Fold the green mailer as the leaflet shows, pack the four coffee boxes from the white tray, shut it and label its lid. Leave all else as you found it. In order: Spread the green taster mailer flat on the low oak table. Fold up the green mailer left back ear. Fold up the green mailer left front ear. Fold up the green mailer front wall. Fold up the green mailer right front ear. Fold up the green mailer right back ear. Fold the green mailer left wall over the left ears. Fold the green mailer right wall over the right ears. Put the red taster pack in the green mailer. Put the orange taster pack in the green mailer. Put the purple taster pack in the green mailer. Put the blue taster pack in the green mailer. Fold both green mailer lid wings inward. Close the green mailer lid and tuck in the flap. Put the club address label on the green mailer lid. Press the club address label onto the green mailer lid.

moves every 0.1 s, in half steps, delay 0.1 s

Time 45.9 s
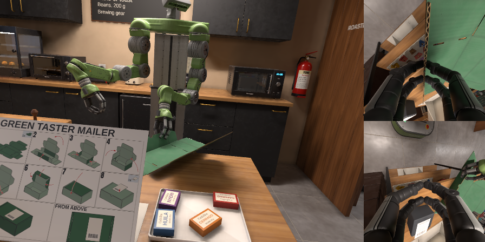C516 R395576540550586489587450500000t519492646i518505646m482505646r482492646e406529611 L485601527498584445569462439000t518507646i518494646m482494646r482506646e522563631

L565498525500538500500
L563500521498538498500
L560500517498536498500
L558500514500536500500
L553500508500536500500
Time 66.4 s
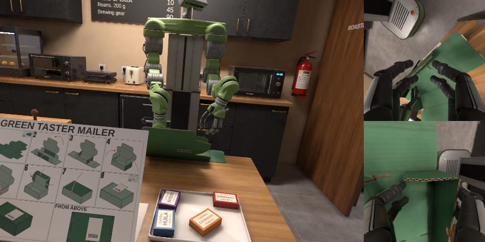C516 R479606517501597523506476597075t519455647i518546647m482546647r482456647e463536577 L542586522464593510561532427036t519521647i518469647m482481647r482519647e556539592

L525544540528442517500t500495500m500505500r500495500
Rr500493501 L521546544530442517500t500495500m500505500r500495500
Rt500497500m500499499r500493501 L519546544530442517500t500495500m500505500r500495500e508520539
Rr500492501 L517548544528440517500t500495500m500505500r500495500e505522544
L514538535522454514500t500495500m500505500r500495500e502516536
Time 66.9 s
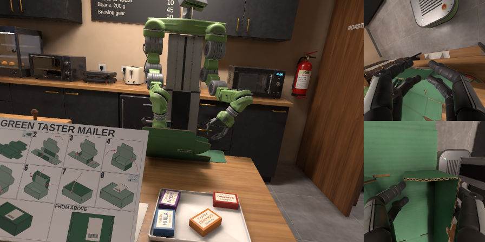C516 R479606517501597523506477597076t519455647i518546647m482546646r482456647e463536577 L548597533444582508580557479028t519514647i518469647m482488647r482512647e559543602

L508518517511476507500t500495500m500505500r500495500e502506518
Rr500492501 L500504504504494502500t500495500m500505500r500495500e500502504
Rt499497501m500499501r500491501 L498500498t500495500m500505500r500495500
Lt500496498i500507499m500506497r500493497
Lt500488494i500521495m500519491r500481491
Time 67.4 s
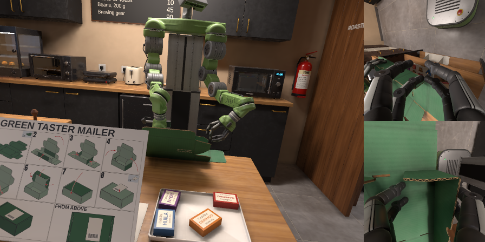C516 R479606517501597523506477597076t519454647i518546647m482546646r482456647e463536577 L549601536439579505579562496021t519506647i518469647m482493647r482507647e559544604

L486504485498500502500t500498500i500505500m500503499r500497499
Rr500490500 L461510458499498506500t500501502i500503501m500502500
L451516437499498506500i500500502m500501500r500499500
Rt499498500m500500501 L462516428i500503501
Rm500501500 L472510429i500504500
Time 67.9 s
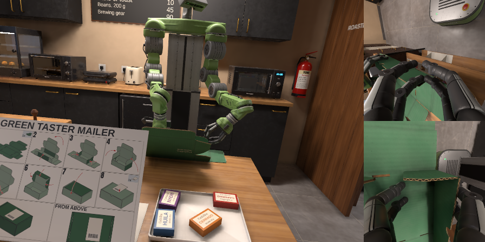C516 R479606517501597523506477597077t518454647i518546647m482545647r482455647e463536577 L542603527436577504577564496008t519503646i518480646m482493647r482507647e560545595

Rr500490500 L474502430i500504500m500503499r500497499
L468498433i500505500
Rr500489501 L461498438
Rr500488501 L450502453i500504500
L438508471i500505500
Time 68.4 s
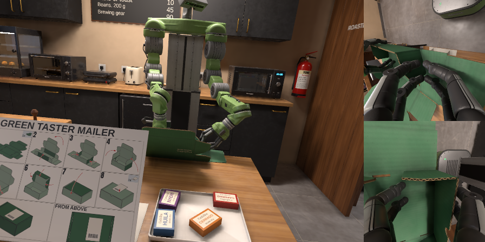C516 R479606517501597524506476597076t518454646i518546647m482546647r482455646e463536577 L535603511436576504576565496002t519504647i518485646m482494647r482507648e559542583

L431510492i500504500
Rr500487501 L431508512i500504500
Rm500499500 L437506529i500504500
Rt499496501 L445506544i500505500
Rr500486500 L460504541t500506499i500498500m500496499r500504499
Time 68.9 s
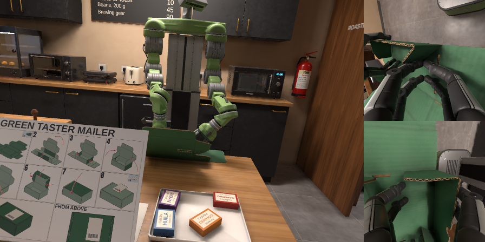C516 R479606517501597524506476597076t518454647i518546647m482547647r482455646e463536577 L519605511436577504577564496000t519505647i518491647m482494647r482507648e553544584

Rt499497500 L480502522t500511499i500491499m500490499r500510499
L494502505t500516499i500483499m500485499r500515499
Rt500498500i500498500m500498500r500494501 Lt500520500i500474500m500482500r500518500
Rt500504500i500493500m500493500r500505500 Lt500516500i500472499m500484500r500516500
Rt500508500i500487499m500487499r500512500 Lt500509500i500476499
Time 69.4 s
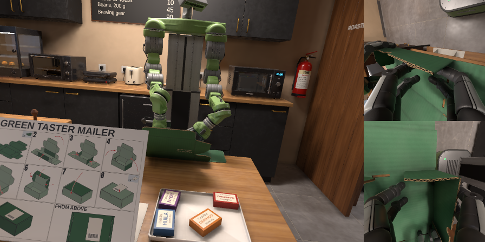C516 R479606517501597523505477597077t518454646i518547647m482547647r482455646e463536577 L513606516436577503577564496024t519521646i518481645m482481646r482520646e552546590

Rt500506500i500490500m500490500r500510500 Lt500508501i500482499r500507500
Rt500503500i500495500m500495500r500506500 Li500491500r500506501
Rt500501501i500498500m500498500r500498500 L512500485498500500500t500508502i500506502r500507501
Rt500500501i500499500m500499500r500495500 L531494450496500498500t500508502i500512502r500507501
Ri500501500m500501500r500495500 L549486438487500495500t500502501i500505501m500504500r500499500
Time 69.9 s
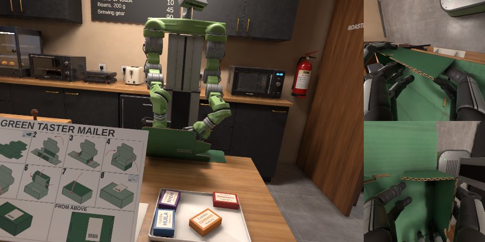C516 R479606517500597524505476597071t518455646i518542647m482542646r482462646e463536576 L514605513436577503577564495052t519527646i518460646m482470646r482528646e552545586

Rt500500501r500496500 L565480452477500493500t500495499i500506500m500510498r500490498
Ri500501500m500501500 L565478473467498492500t500488497i500509498m500515496r500483496
Rt500498501r500496500 L556478480463498492500t500501500i500505500m500497500r500502500
L542482477463498494500m500492502r500508502
Ri500501500r500496501 L529486471464498498500
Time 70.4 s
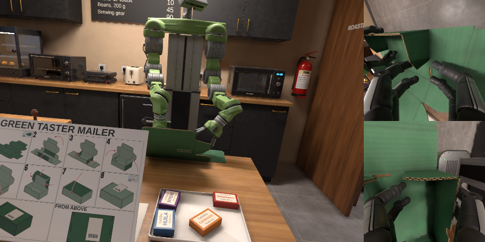C516 R479606517500597524505476597073t519455646i518545647m482545646r482460646e463536577 L529601503440579486580558483036t519523645i518471645m482481644r482519644e556546588

Rt500499501m500501500 L523492469466498500500m500495501
L521492469466498498500
L519492470464498498500
L519492470464498500500
L519494468464498500500
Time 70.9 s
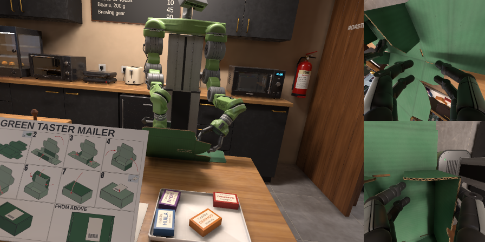C516 R479606517501597524505476597075t519455646i518546647m482546646r482460646e463536577 L536597494442570459581547465044t519530646i518470646m482470647r482530647e557551595

L518498464464498500500
L513514452470498499500
L505542437484498500500
L499546442
L498526468
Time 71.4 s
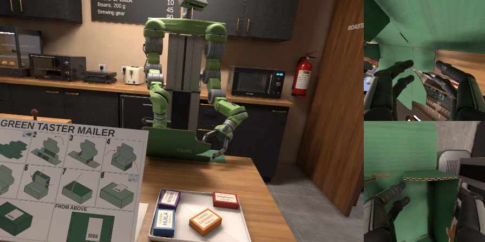C516 R479606517501597524505476597075t519455646i518546647m482546646r482459646e463536577 L539601481442558443581538456044t519530646i518470646m482470647r482530647e559553589

L497508494500498498500
hold
hold
L470498503
L445496508502500500500
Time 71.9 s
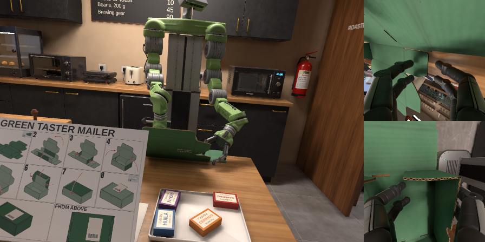C516 R479606517501597524505476597075t519455646i518546646m482546646r482459646e463536577 L539603479443558443582538456044t519530646i518470646m482470647r482530647e558553589

L449480526508498497500
L468464542514496496500
L470458552519494494500
L458464555525494493500
L451480552529496491500
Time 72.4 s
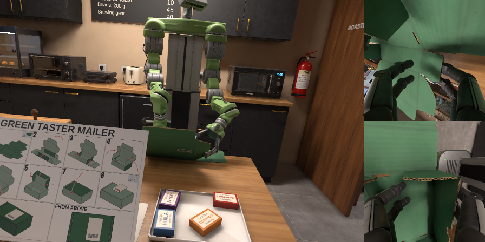C516 R479606517501597524505476597075t519455646i518546646m482546646r482460646e463536576 L528596488447567447585539464045t519531647i518470646m482470647r482530647e553553598

L449496548533496490500t500498500
L448508536535496488500
L446516522535496488500t500497500
L444522504533496488500t500499500
L443528490533496486500
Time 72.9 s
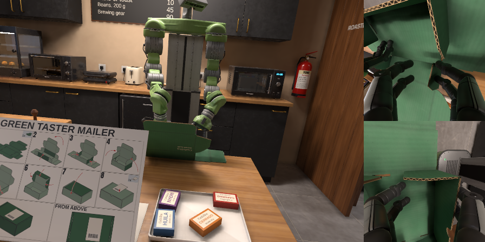C516 R479606517501597524505476597075t519455646i518546646m482546646r482460646e463536576 L516597498455582465589539477044t519529647i518470646m482470647r482531647e549549596

L449532480527496487500t500501500
L461532474521498490500r500498499
L478520482511500495500
L494502497502500498500
L516482518491500505500
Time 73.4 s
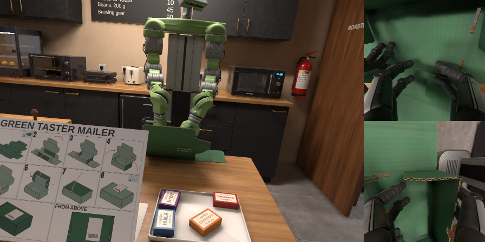C516 R479606517501597524505476597075t519455646i518546646m482546646r482460646e463536577 L505605494465592483593534488044t519530647i518470646m482470647r482529646e542543581

L534462532479502510500
L543448539475504513500
L538440538477504513500
L532434535479504510500r500501501
L526434531483504508500
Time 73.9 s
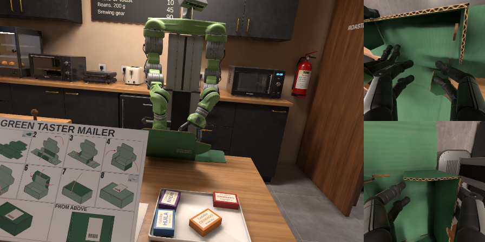C516 R479606517501597524505476597075t519455646i518546646m482546646r482459646e463536576 L513593502457584468590539480044t519530647i518470646m482470647r482529646e549548600

L516456518490502503500
L505482508
hold
hold
hold
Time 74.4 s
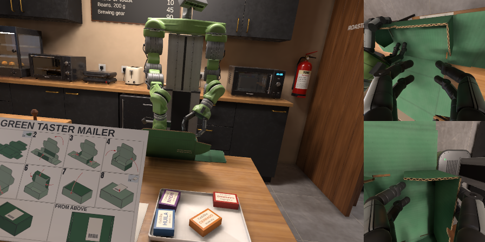C516 R479606517501597524505476597075t519455646i518546646m482546646r482460646e463536576 L516585505454581463589539476044t519530647i518470646m482470647r482530647e549548604

L500500500
L500502498
hold
L498502498
hold
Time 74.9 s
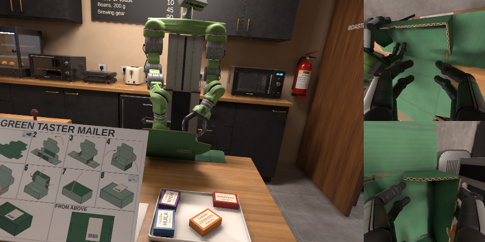C516 R479606517501597524505476597075t519455646i518546646m482546646r482460646e463536576 L516585505454581463589539476044t519530647i518470646m482470647r482530647e549548603

hold
hold
L543504507510496503500
L586512514523492504500
L609518518529490505500
L607520520529492505500
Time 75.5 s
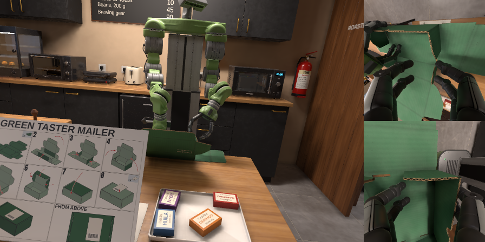C516 R479606517501597524505476597075t519455646i518546646m482546646r482460646e463536576 L530587507454584471589544486044t519530647i518470646m482470647r482530647e553546601

L604526527527492505500
L600532531525492505500
L597540537523492505500
L593542540521494506500
L591546542519494506500
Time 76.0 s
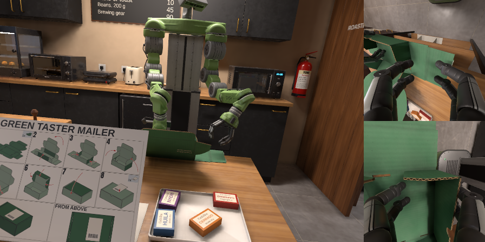C516 R479606517501597524505476597075t519455646i518546646m482546646r482460646e463536577 L554595515450585485586550500044t519530647i518470646m482470647r482530647e559544598

L589548538517494508500
L575564524512496517500
L557580504507498525500
L535582490501498528500
L520576482497498527500
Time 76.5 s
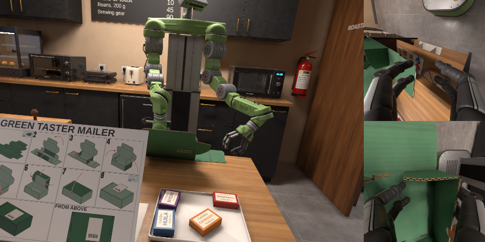C516 R479606517501597524505476597075t519455646i518546646m482546646r482460646e463536577 L573613521435575492575566509044t519530647i518470646m482470647r482530647e574544588

L510568481497498525500
L504542485498498516500
hold
L498502498498500498500
L496500500
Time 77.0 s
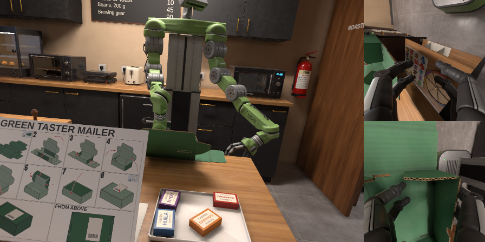C516 R479606517501597524506476597075t519455646i518546646m482546646r482460646e463536577 L575622518425566491566575508044t519530647i518470646m482470647r482530647e583543579

hold
hold
hold
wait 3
L466520498
L436536499
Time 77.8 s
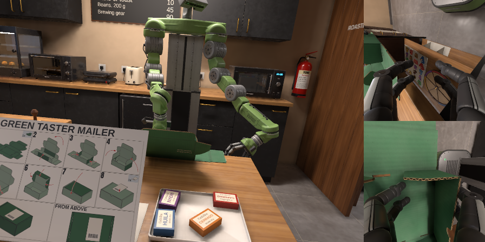C516 R479606517501597524506476597075t519455646i518546646m482546646r482460646e463536577 L574623518426567490566575508044t519530647i518470646m482470647r482530647e581544579

L430516502500500498500
L446474502500500496500
L460442504501502494500
L470426503501504492500
L470420499501508490500
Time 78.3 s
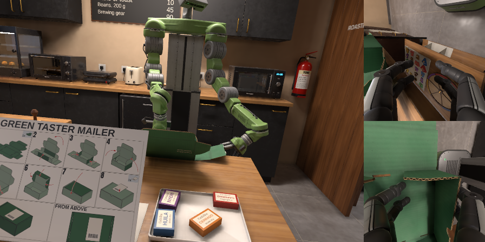C516 R479606517501597524506476597075t519455646i518546646m482546646r482460646e463536577 L561621518428569491568573508044t519530647i518470646m482470647r482530647e572547586

L462422498501512490500m500499500
L453426497501516494500
L449430496502520498500
L445436492502522500500
L442440488500522504500
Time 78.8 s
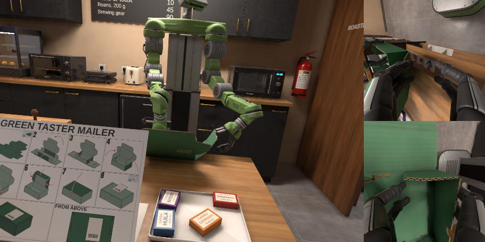C516 R479606517501597524505476597075t519455646i518546646m482546646r482460646e463536576 L550600518433574500574567499043t519530647i518470646m482471647r482530647e564541588

L437446481501522506500
L433454473501518506500
L427470474500504504500
L424486482500490500500m500498501
L433506493498486486500
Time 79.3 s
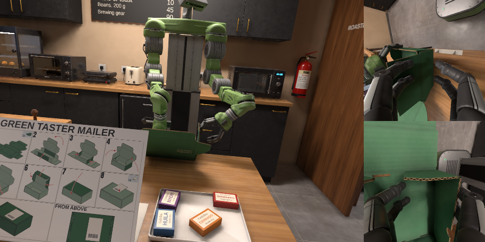C516 R479606517500597524505476597075t519455646i518546646m482546646r482460646e463536577 L532589513431572508572569491044t519530647i518470646m482471646r482530647e559536583

L448522500499488474500
L470528503498494468500m500495501
Rt500500501i500499500m500498500r500496500 L488526501498498466500m500494501
L498518500499500476500m500494501
hold
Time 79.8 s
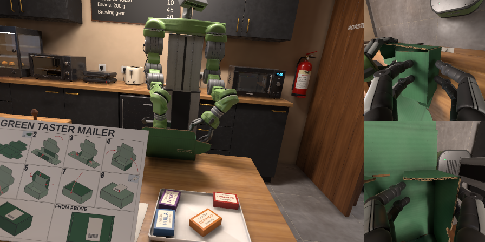C516 R479606517501597524505476597075t519455646i518546646m482546646r482459646e463535576 L524593512449586502586551495045t519530647i518469646m482470646r482530647e552539587

Rt500502501i500497500m500497500r500499500
hold
R497516512506502497500 Li500502501
R498494522490500499500t500499501i500500501m500500501r500496501e493530547 Li500503501m500499501
R498466532474498499500t500503500r500502500
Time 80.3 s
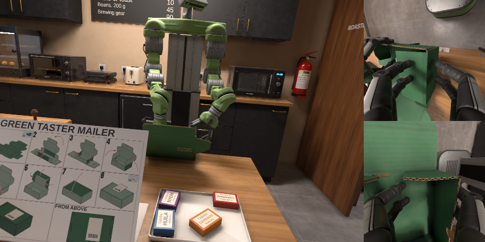C516 R479606517500598522506478597074t519454646i518544646m482544646r482459646e463538581 L525594512451587503587549495046t519530647i518468646m482468647r482530647e552539587

R497424530470500499500t500508500i500501500m500501500r500508500 Li500504500m500501501
R499400528478502500500t500512500r500512500 Li500505500m500502500
R497404512486514500500t500512500i500501499r500512500 Lm500503500
R493426493492530499500t500512500m500501500r500512500
R487456471496548500500t500512500r500512500
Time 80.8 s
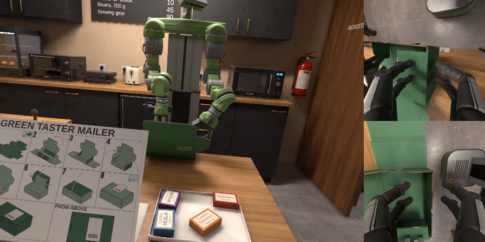C516 R479587522500600501510499599062t519467647i518545647m482545647r482469647e460538595 L524594512451587503587549495044t519530647i518470647m482468647r482530647e552539587

R483480460498558500500t500510500r500505500 L504506502500500498500i500503499m500503499
R481494454500562498500t500505500r500505500 Lm500503499
R483496454500564498500i500495500m500495499r500503499 L502506504i500504499m500504499
R483496456498564500500t500505498i500488499m500488499r500510497
R483496456498564500500t500501500i500496500m500497500r500501500
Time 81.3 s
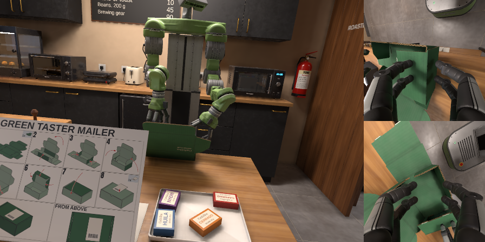C516 R475583511501600500560500580050t519478647i518544646m482543646r482479646e460532586 L524594512451587502587549495045t519530647i518469647m482469647r482530647e552539588

R481496456498564500500i500494501m500495501 Li500505500
R481494454498564498500i500492501m500493501
R483496454498564498500i500488500m500488500
R483496454498564500500i500488500m500488500
R483496454498564500500m500491500 Li500505499m500503499
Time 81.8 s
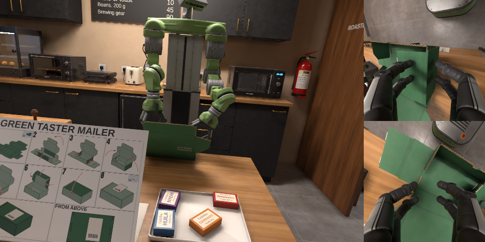C516 R470583499501600499594500534035t519479646i518530647m482531647r482479646e459525575 L524594512451587502587549495044t519530647i518470647m482470647r482530647e552539588

R483498456496562500500t500504499i500496499m500496499r500506499
R488522467496544500500t499500500i500499500m500499500r500499500 Lm500503499
R494554483498524498500t499500500i500499500m500498500r500501500
R497572494t500498500i500496500m500496500r500497500
R500570500498502500500t500501500i500499500m500498500r500501500 Lm500502500
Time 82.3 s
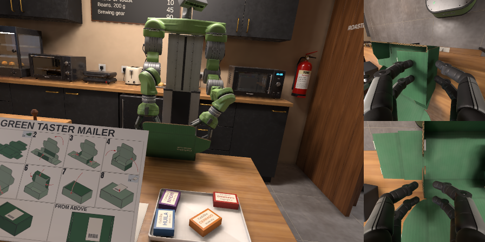C516 R467587490500600498600500496029t518480646i518525646m482525647r482481646e459522568 L524594512451587502587549495044t519530647i518470647m482471646r482530647e552539588

R500546502t501504500i500495500m500495500r500504500
Ri500496500m500495500
Rt500504500i500495500m500495500r500504500
Rt500504500i500495500m500495500r500504500
Rt500504500i500495500m500495500r500504500 Lm500502501
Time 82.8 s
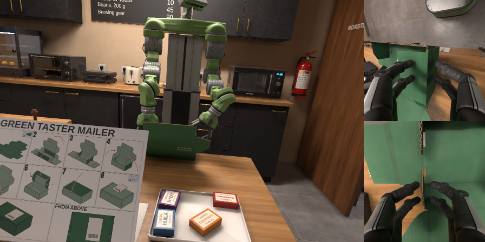C516 R467597490500600498600500495019t519484646i518519646m482518647r482484646e459526568 L524594512451587502587549495044t519530647i518470647m482471646r482530647e552539588

Rt500504500i500495500m500495500r500504500
Rt500504500i500495500m500495500r500504500
Rt500504500i500495500m500495500r500504500 Lm500502500
Rt500504500i500495500m500495500r500504500
Rt500504500i500495500m500495500r500504500
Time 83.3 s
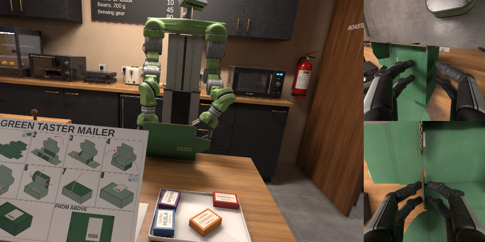C516 R467597490500600498600500495006t519490646i518512647m482511647r482490646e459526568 L524594512451587502587549495043t519530647i518471646m482470647r482530647e552539588

Rt500504500i500495500m500495500r500504500
Rt500502500i500495500m500495500r500505500
Rt500502499i500496498m500495498r500504498 Lm500501500
Rt500506497i500491495m500490495r500509495
Rt500510495i500486492m500485492r500514492
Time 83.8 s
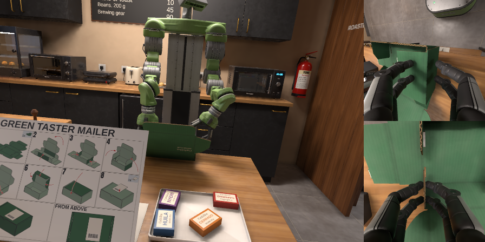C516 R467597490500600498600500495000t519493647i518508647m482508647r482492647e459526568 L524594512451587502587549495043t519530647i518471646m482470647r482530647e552539588

R500500502t500510495r500514493
R501502508492500501500i500487494
R500506518480500500500 Li500503500
R501510524474500501500
R501512526474500501500 Lm500501499
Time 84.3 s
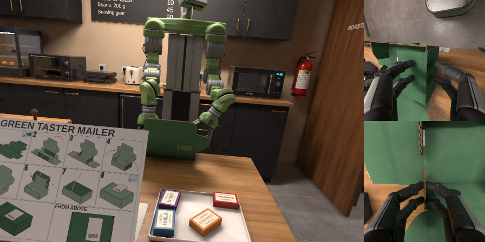C516 R467598492500599486600500495000t519494646i518507646m482507646r482493646e458533577 L524594512451587502587549495043t519530647i518471646m482470647r482530647e552539588

R501516526476500503500
R501518526476500503500e496552569 Le500500498
R501520526476500501500e499532540 Lm500499500e500510500
R499522526476500501500 Li500502500
R499526528476498501500
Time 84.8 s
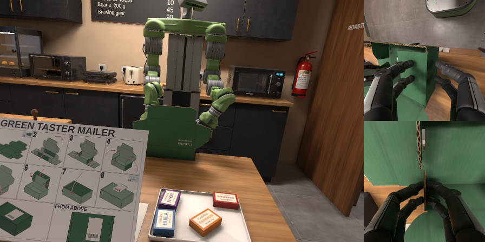C516 R467599496498593463600500495000t518494646i518508646m482507646r482493645e457543595 L524594512451587502587549495043t519530647i518471647m482471646r482530647e552540587

R499528528476498503500
R500516518486500502500
R499504512498500500500t500508496i500489494m500489495r500511495
R500498504t500503498i500495498m500495498r500505498
Rt500499500i500501500m500501500r500501500 Li500501500
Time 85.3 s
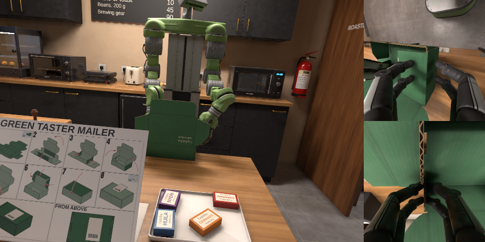C516 R467601499498588452600500495000t518493646i518508646m482507646r482493645e456547605 L524594512451587503587549495043t519530647i518471646m482471646r482530647e552540587

Rt500499500i500501500r500499500
R500502504t500498500i500502500m500502500r500499500
Rt500498500i500502500m500502500r500498500e501514494
Rt500495500i500504500m500505500r500496500e501514494 Li500500501
Rt500490500i500510500m500510500r500488500 Li500500501
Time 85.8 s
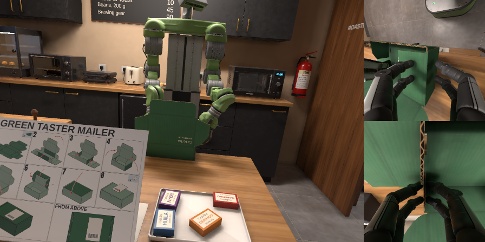C516 R468601499498588453600500495004t518491646i518510646m482509646r482490646e456548604 L524594512451587503587549495043t519530647i518471646m482471646r482530647e552540588

Rr500490500
Rt500493500m500507500 Li500499500
hold
Rm500502501r500500501
hold
hold
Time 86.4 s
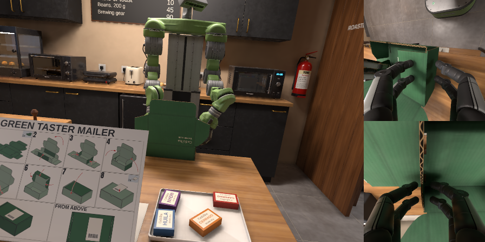C516 R468601499498588453600500495024t518480646i518520646m482520647r482480647e456548604 L525594512451587503587549495044t519530647i518470647m482471646r482530647e552540588

hold
hold
R496498504
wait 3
R500498516528502499500
R498498532554504498500
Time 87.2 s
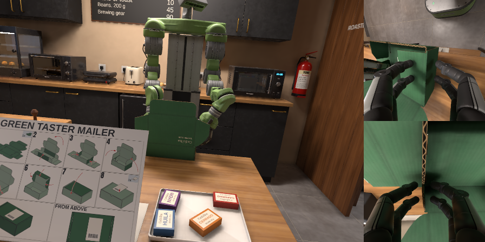C516 R467601500498589455600500495024t518480646i518520646m482520647r482480647e456547602 L525594512451587503587549495044t519530647i518470647m482470646r482530647e552540588

R498494536566504497500
R496498539564502495500t500502501i500498501m500497500r500503500 Lm500500501
R497494525542502497500t500504501i500496501m500494500r500506500
R497496512518500498500t500504500i500495500
Rt500506500i500494500m500494500r500506500
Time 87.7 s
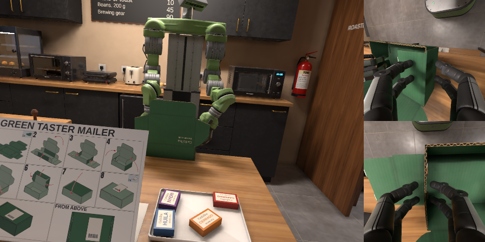C516 R467601508500600499600500492020t518482647i518518647m482517647r482484647e457536586 L525595512451587503587549495044t519530647i518469647m482470647r482530647e552540588

R498496502t500506500i500493500m500494500r500506500
Rt500505500i500494500m500494500r500506500
Rt500506500i500494500m500494500r500506500
Rt500506500i500493500m500494500r500506500
R500500502t500505500i500494500m500495500
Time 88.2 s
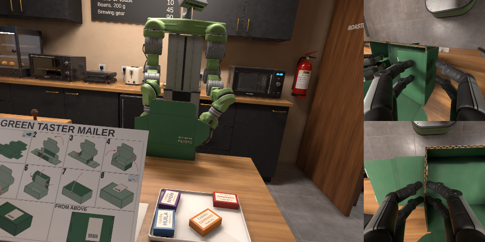C516 R467601509500600500600500493005t518490647i518510647m482509647r482491647e457536586 L525595512451587502587549495044t519530647i518470647m482470647r482530647e552540588

R500508502t500502499i500496498m500496498r500504498 Lm500500499
R500518502t500505497i500492495m500491495r500509495
R500524504t500508495i500488493m500487493r500514493
R500526504i500489495r500513494
R500528504i500490496 Li500501500
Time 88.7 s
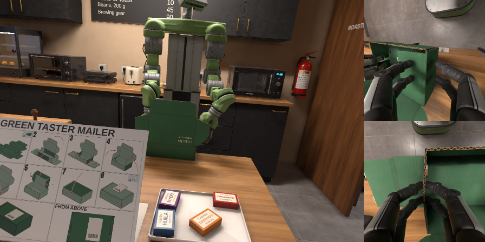C516 R467603508500600499600500493000t518493646i518507646m482507646r482493646e457536585 L525595512451587502587549495044t519530647i518469647m482470646r482530647e552540588

R500532504m500489496 Lm500500501
hold
R498520504
R498514504 Li500502500
R498506504
